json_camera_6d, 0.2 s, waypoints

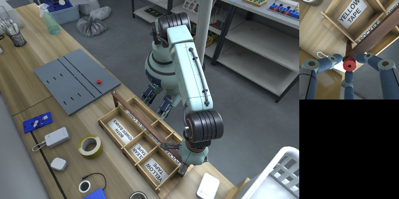R 135 223 639, 1 63 78, 57 -64 51, 34, tips 0 -25 147, 22 12 146, -22 12 147. Base. Camera 810, 0 -63 -78
{"arm": {"position": [0.135, 0.223, 0.639], "rotation": [-0.821, -0.442, 0.362, 0.572, -0.643, 0.510], "gripper": 0.034, "thumb": [0.000, -0.025, 0.147], "index": [0.022, 0.012, 0.146], "middle": [-0.022, 0.012, 0.147]}, "base": [0.000, 0.000, 0.000]}

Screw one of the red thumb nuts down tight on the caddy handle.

{"arm": {"position": [0.135, 0.222, 0.640], "rotation": [-0.985, -0.128, 0.112, 0.170, -0.765, 0.621], "gripper": 0.035, "thumb": [0.000, -0.026, 0.146], "index": [0.022, 0.012, 0.146], "middle": [-0.022, 0.012, 0.146]}, "base": [0.000, 0.000, 0.000]}
